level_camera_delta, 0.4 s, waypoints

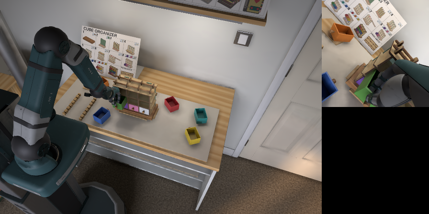R -219 963 838, 8 100 -3, 33 1 94, 0, tips 15 40 124, 21 53 125, 5 54 124. Base. Camera 1108, 2 76 65, 100 -3 0

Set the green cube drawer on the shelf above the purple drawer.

R503503509505500498500t501511496i499492497m500494497 B499500500
